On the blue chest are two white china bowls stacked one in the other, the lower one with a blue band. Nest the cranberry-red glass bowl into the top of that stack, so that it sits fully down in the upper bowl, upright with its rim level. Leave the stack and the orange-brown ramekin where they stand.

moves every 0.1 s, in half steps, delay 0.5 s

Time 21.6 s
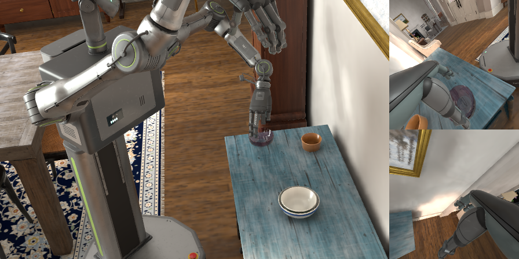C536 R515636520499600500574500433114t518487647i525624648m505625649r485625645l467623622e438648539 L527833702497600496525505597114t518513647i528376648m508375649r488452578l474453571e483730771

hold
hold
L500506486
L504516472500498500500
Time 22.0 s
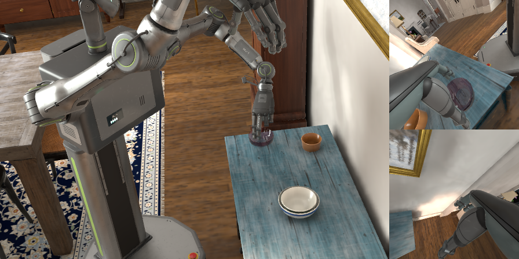C536 R515636520499600500574501432114t518487647i525624648m505625649r485625645l467623622e438648539 L529836704499600499526502597114t518513647i528376648m508375649r488452578l474453571e482735770

L505526470
L503534480
L499532492
L496526497
hold
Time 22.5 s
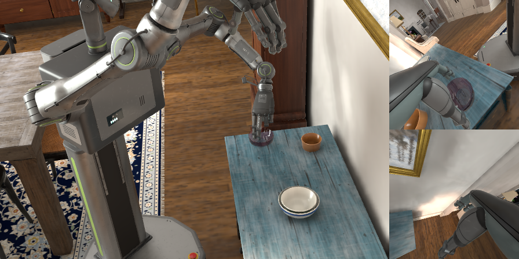C536 R515636520499600500574501432114t518487647i525624648m505625649r485625645l467623622e438647539 L529836703500600499526501597114t518513647i528376648m508375649r488452578l474453571e482736770

L496506501500500498500
L498502502
hold
hold
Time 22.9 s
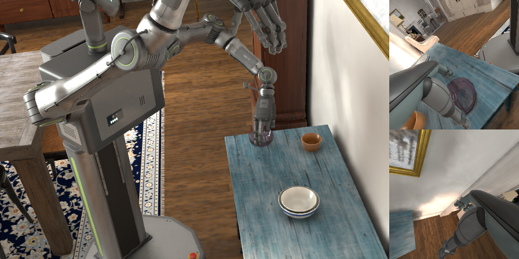C536 R516636520499600500574501432114t518487647i525624648m505625649r485625645l467623622e438647539 L530841700499600499525501597114t518513647i528376648m508375649r488452578l474453571e480745768

hold
hold
L496500501
L494498501
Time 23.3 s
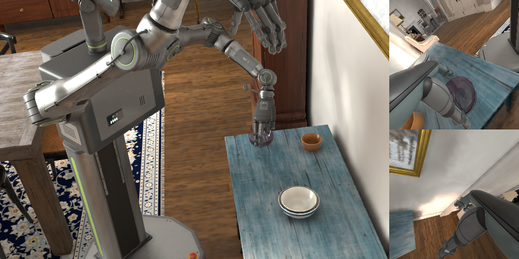C536 R515636520499600500574501432114t518487647i525624648m505625649r485625645l467623622e438647539 L530843700500600499525501597114t518513647i528376648m508375649r488452578l474453571e479747767

hold
L496498501
hold
L498500502
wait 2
Lt500497501i500506501m500503500
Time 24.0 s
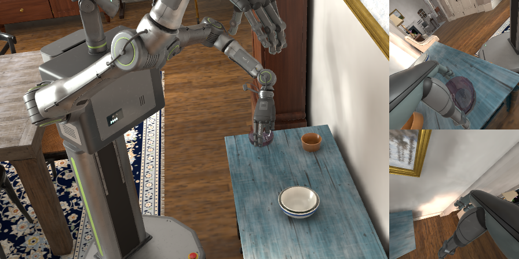C536 R515636520499600500574501432114t518487647i525624648m505625649r485625645l467623622e438647539 L530843700500600499525501597114t518513647i528376648m508375649r488452578l474453571e479747768

Lt500493501i500510501m500507500
Lt500490501i500506500m500510500
Lt500496501i500504500m500505500
Lt500502500i500499500m500505500
Lt500497500i500502500m500501500
Lt500490501i500505501m500504500r500499498l501500498
Lt500485502i500507501m500506500r500500496l501500497
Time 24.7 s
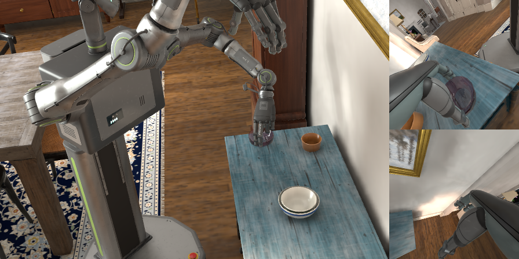C536 R515636520499600500574501432114t518487647i525624648m505625649r485625645l467623622e438647539 L530843700500600499525501597108t518508648i528384650m508380649r488452578l474453571e479747768

Lt500485502i500508501m500507500
Lm500508500r500500497l501499497
Li499508501r500500497l501499497
Lr500500497l501499497
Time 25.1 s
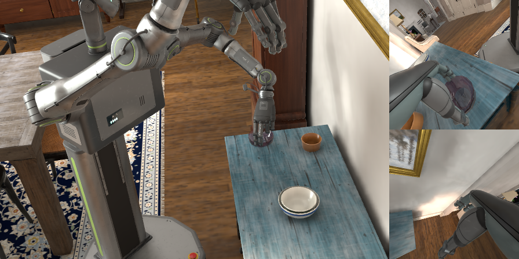C536 R515636520499600500574501432114t518487647i525624648m505625649r485625645l467623622e438647539 L530843700500600499525501597104t518507648i528384649m508385649r488452578l474453571e479747768

Lr500499497l500500497
Lr500499497l500500497
hold
L498492502r500499497l500499497
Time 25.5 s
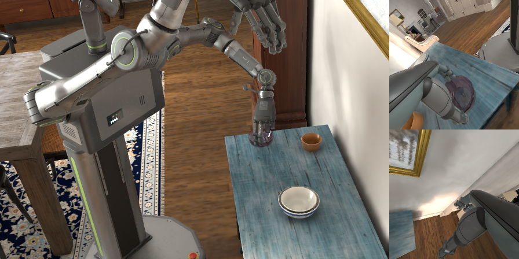C536 R516636520499600500574501432114t518487647i525624648m505625649r485625645l467623622e438647539 L530843700500600499525502597102t518505648i528385649m508386649r488452574l475453567e479747768

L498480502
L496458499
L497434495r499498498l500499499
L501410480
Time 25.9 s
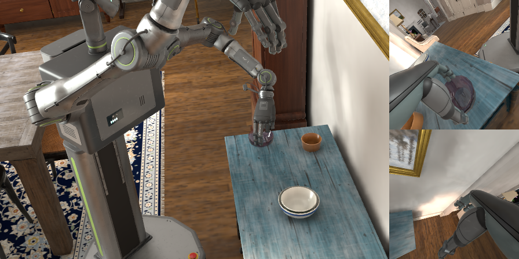C536 R516636520499600500574501432114t518487647i525624648m505625649r485625645l467623622e438647539 L530843700500600499525502597102t518505648i528385649m508386649r488452570l475452564e479747768

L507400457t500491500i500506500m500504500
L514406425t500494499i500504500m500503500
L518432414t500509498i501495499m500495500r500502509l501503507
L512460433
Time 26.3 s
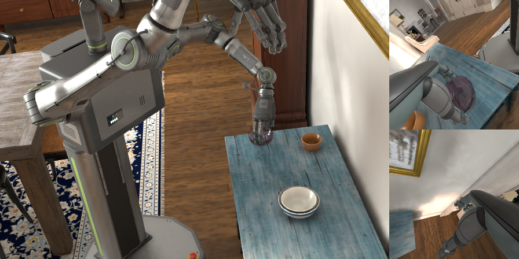C536 R516636520499600500574501432114t518487647i525624648m505625649r485625645l467623622e438647539 L530840700500600499525501597098t518503649i528386649m508387649r489451568l474451561e480744768

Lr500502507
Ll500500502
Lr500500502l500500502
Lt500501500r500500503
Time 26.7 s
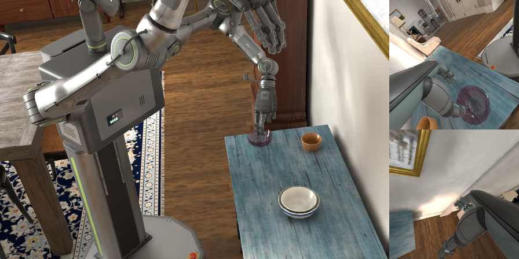C536 R515636520499600500574501432114t518487647i525624648m505625649r485625645l467623622e438647539 L531825692500600499525501597075t518488649i527395650m508395649r488449567l474451561e488728769

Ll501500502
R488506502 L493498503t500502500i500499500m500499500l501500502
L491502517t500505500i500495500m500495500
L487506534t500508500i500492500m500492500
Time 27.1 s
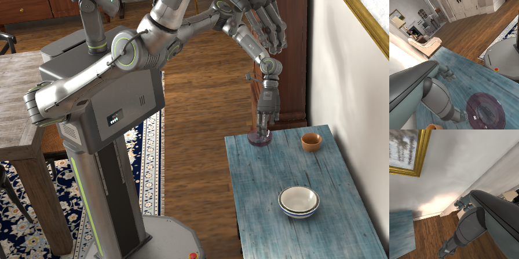C536 R516636520499600500574501432114t518487647i525624648m505625649r485625645l467623622e438647539 L533822686500600499525501597093t518499648i528388649m508388649r488452575l474453568e491728766

L482516552t500510499i500494501m500490500
L478528561t500508499i500493499m500492500
L480544562m500495500
L481556554
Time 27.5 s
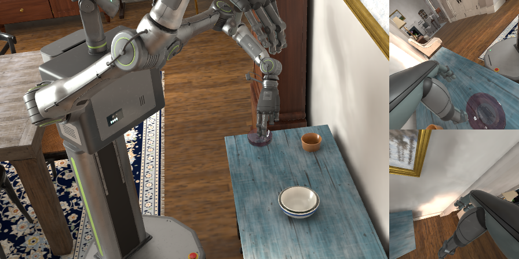C536 R516636520499600500574501432114t518487647i525624648m505625649r485625645l467623622e438647539 L533822686500600499525501597095t518501648i528388649m508388649r488452578l475454570e491728766

L486562536
L490560523
L494554511
L495548505
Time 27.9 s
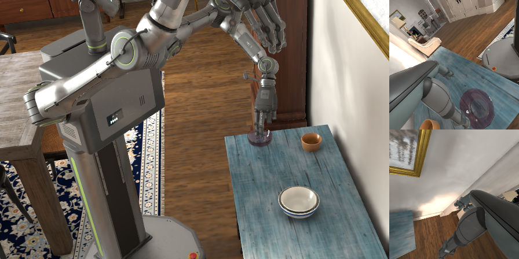C536 R515635520499600500574501432114t518487647i525624648m505625649r485625645l467623622e438647540 L530825693500600498525502597114t518512647i528379650m508377649r488452578l475454571e489725768

L496542501
L496536499
L498528500
L498522502
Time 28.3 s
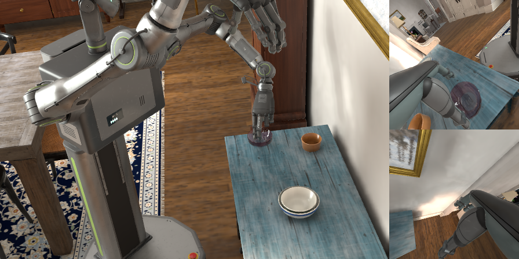C536 R515635520499600500574501432114t518487647i525624648m505625649r485625645l467623622e438647540 L529834699500600498525502597114t518513647i528381650m508376649r488452578l475454571e483734770

L498514502
hold
hold
hold
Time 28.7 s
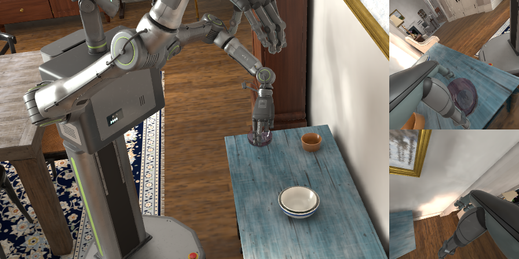C536 R515636520499600500574501432114t518487647i525624648m505625649r485625645l467623622e438647540 L528841699500600498525502597114t518513647i528381650m508376649r488452578l475454571e480744769

Li500497499
Lt500496501i500500499m500504500
Lt500493501i500504499m500507500
Lt500492501i500500499m500510500
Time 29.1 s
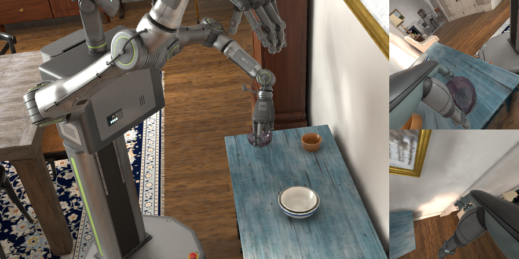C536 R515636520499600500574501432114t518487647i525624648m505625649r485625645l467623622e438647540 L529843699500600499525502597114t518513647i528381650m508376649r488452578l475454571e479747768

Lt500494500i500494498m500505500
Lt500501500m500505500
Lt500497501i500502500m500501500
Lt500490501i500509501m500504500r500500498l500500498
Lt500482502i500511502m500506500r500500496l501500497
Lt500483501i500509501m500507500
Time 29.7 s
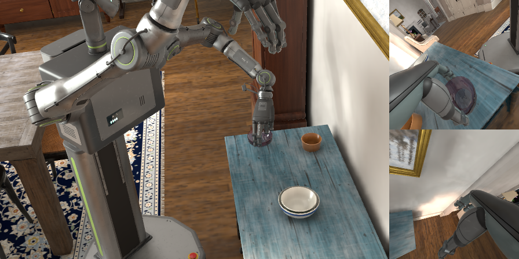C536 R515636520499600500574501432114t518487647i525624648m505625649r485625645l467623622e438647540 L529843699500600499525501597105t518506648i528383650m508384649r488452578l475454571e478748768

Li499510501m500508500r500500497l501499497
Lr500500497l501499497
Lr500500497
Lr500499497l500500497
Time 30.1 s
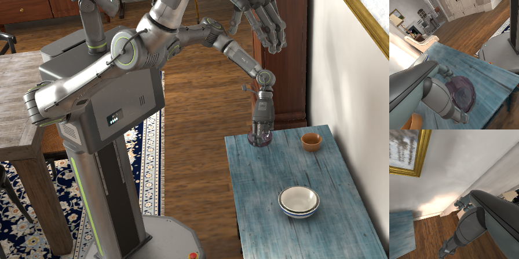C536 R515636520499600500574501432114t518487647i525624648m505625649r485625645l467623622e438647540 L528843699500600499525501597100t518502649i528383649m508387649r488452577l475454570e478747768

Lt501484501r500499497
Lr500499497l500500497
hold
Lr500499497l500499498
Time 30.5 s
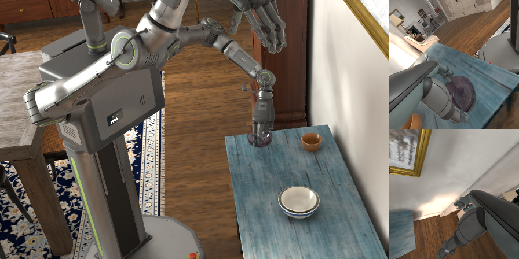C536 R515636520499600500574501432114t518487647i525624648m505625649r485625645l467623622e438647540 L528843699500600498525502597098t518502648i528384649m507388649r488452573l475453566e478748768

L498496500
L498492500
L498486500r499498499l500499499
L498480502
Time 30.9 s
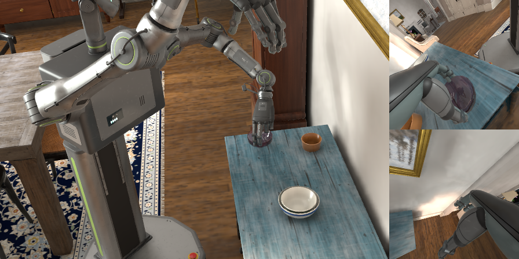C536 R515636520499600500574501432114t518487647i525624648m505625649r485625645l467623622e438647540 L529843699500600498525502597098t518501648i528384649m507388649r488451569l475453563e478748768

L498476502
L498472502
L498474502
hold
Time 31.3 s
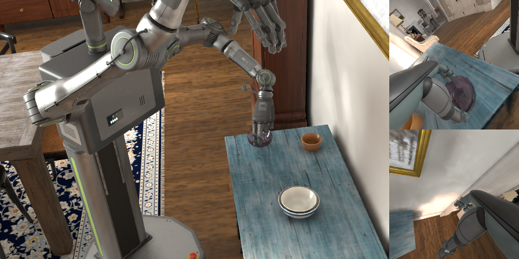C536 R515636520499600500574501432114t518487647i525624648m505625649r485625645l467623622e438647540 L529843699500600499525501597098t518501648i528384649m507388649r488450567l474452561e479747768

L496490499
hold
hold
hold
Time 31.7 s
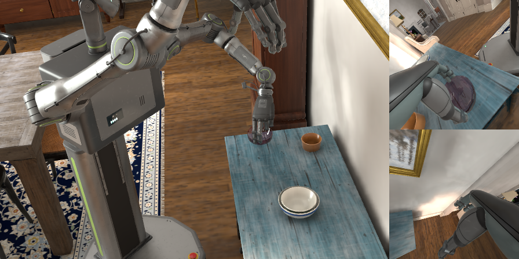C536 R515636520499600500574501432114t518487647i525624648m505625649r485625645l467623622e438647540 L529839699500600499525501597098t518501648i528384649m507388649r488449567l474451560e480743769

L498486502
L498472500
L500446490
L502426476
L509418445
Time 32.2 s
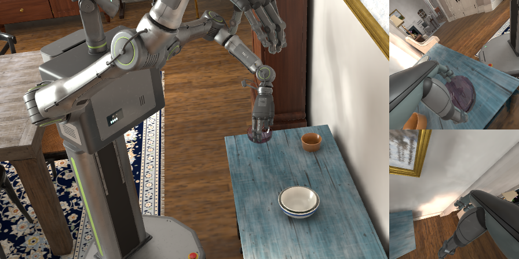C536 R515636520499600500574501432114t518487647i525624648m505625649r485625645l467623622e438647540 L529838699500600499525501597098t518501648i528384649m507388649r488449567l474451560e481740769

L517422416
L522442388
L526462372
L527482365
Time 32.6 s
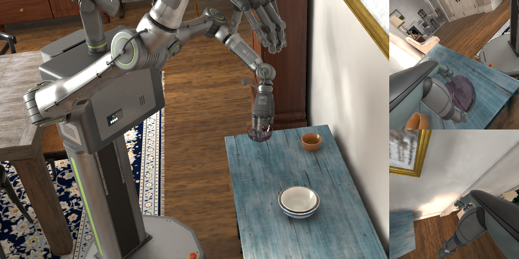C536 R515635520499600500574501432114t518487647i525624648m505625649r485625645l467623622e438647540 L529835699500600499525501597098t518501648i528384649m507388649r488449567l474451560e483736770

R487506504 L530490361
L530496359
L529496357
L527498354
